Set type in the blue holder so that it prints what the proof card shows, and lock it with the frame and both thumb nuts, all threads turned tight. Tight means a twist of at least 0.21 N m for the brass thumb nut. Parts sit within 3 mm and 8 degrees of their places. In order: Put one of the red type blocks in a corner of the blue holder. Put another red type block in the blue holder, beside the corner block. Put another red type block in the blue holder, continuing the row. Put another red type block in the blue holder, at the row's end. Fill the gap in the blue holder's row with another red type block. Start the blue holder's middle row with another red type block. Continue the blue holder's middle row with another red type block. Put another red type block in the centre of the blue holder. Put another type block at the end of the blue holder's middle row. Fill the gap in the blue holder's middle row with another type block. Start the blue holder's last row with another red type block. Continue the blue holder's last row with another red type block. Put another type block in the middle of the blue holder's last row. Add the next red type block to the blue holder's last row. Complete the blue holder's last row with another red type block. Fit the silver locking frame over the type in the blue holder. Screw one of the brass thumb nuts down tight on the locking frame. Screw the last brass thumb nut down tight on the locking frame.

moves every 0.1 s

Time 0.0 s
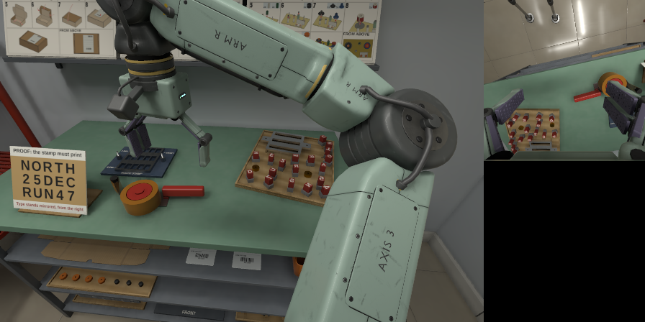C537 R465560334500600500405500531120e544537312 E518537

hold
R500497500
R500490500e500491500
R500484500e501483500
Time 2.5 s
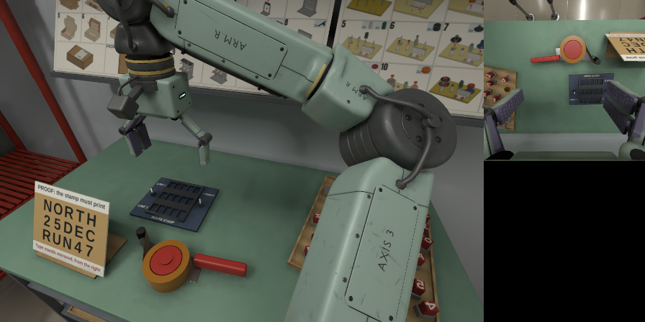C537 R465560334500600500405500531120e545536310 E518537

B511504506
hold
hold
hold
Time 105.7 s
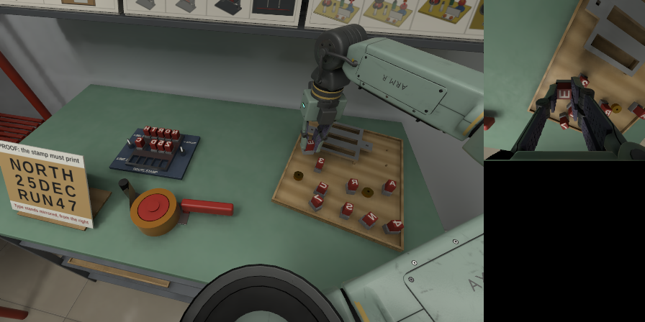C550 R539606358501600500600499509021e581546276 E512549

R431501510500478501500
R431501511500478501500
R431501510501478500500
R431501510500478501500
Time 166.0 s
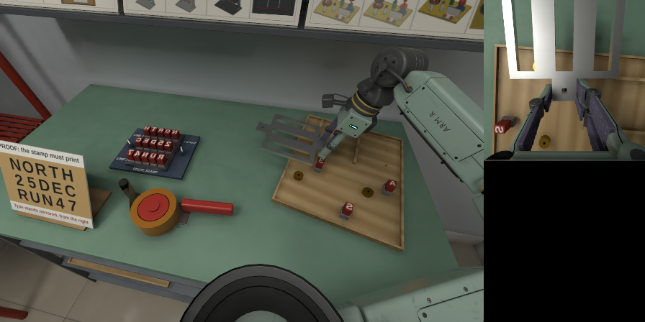C550 R551610358475596509534500594035e589570267 E512549

R442493507499497498500
R440495507499497499500
R442498506500497501500
R442499506500497501500
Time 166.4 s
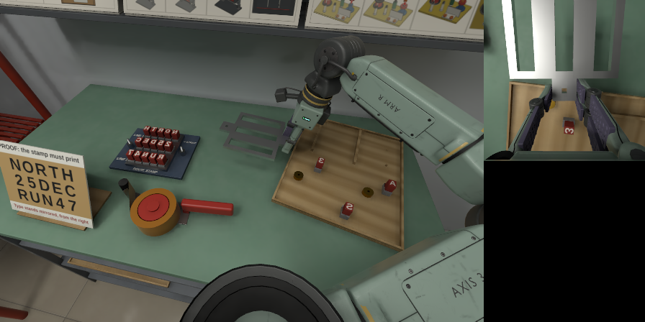C550 R526608361478597507530500595035e584565280 E512549

R443499507500497501500
R442499507500497501500
R441499507501497501500
R442499506501497501500
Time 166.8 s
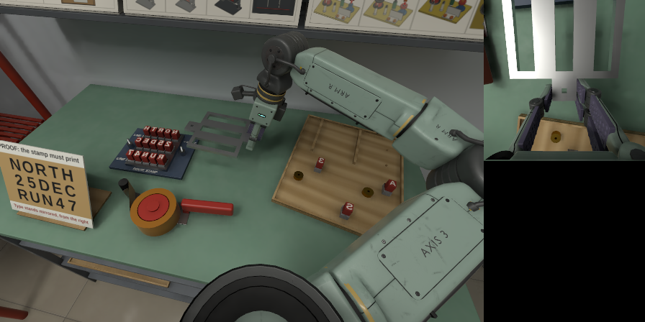C550 R501608364479598506527500596035e576561296 E512549

R441499506e471497539
R441498507500498501500e468497539
R441499507500497501500
R442499507501497501500
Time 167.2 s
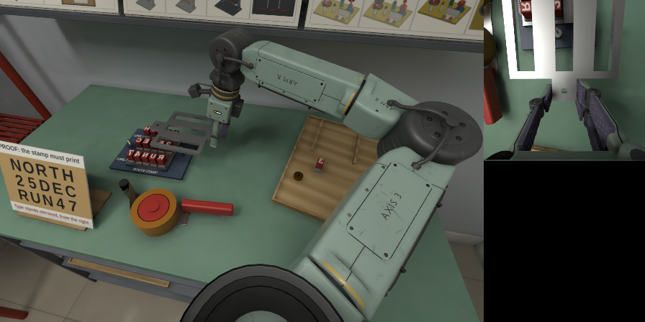C550 R476609367479598504523501597035e562559312 E512549

R443500507501497501500
R447504506501497501500
R457509504
R475515503501499501500
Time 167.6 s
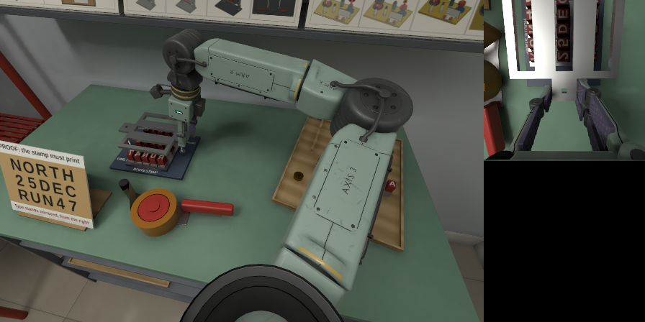C550 R454611369480598504520500598035e546558324 E512549

R492518502
R500513500
hold
hold
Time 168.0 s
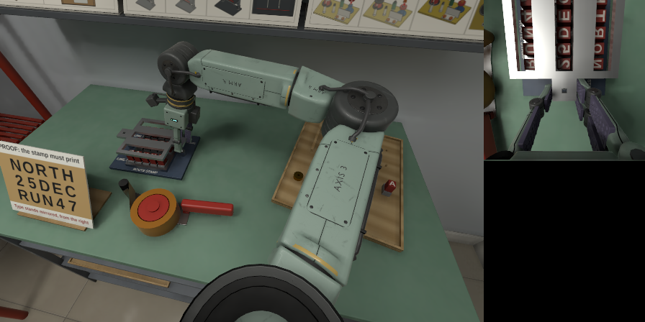C550 R452616369480598504519500598035e545561326 E512549

hold
R500500501
R500502500
R500504500500500500500
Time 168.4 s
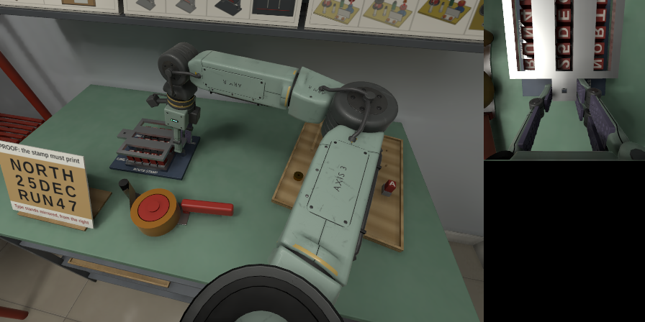C550 R452617369480598504519500598035e545561326 E512549

R501504500
R500504500499500500500
R500503499
R500503500
